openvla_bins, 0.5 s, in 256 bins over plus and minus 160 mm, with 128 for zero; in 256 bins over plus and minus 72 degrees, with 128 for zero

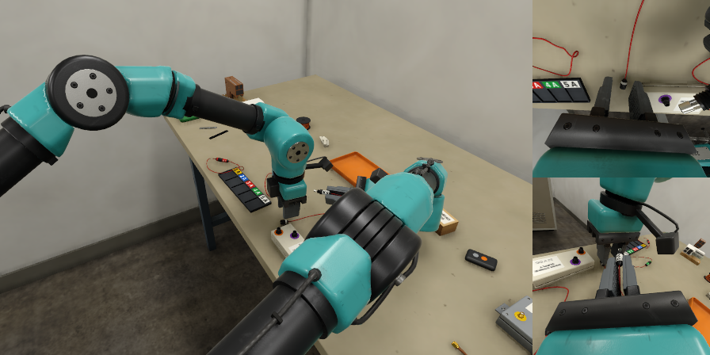R 149 41 791, -94 -15 29, 25 -90 36, 9. L 53 72 835, 3 76 65, 27 62 -74, 29. Camera 600, -4 -81 -59

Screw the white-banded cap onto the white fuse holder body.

128 128 128 128 128 128 0 131 131 128 123 129 128 78
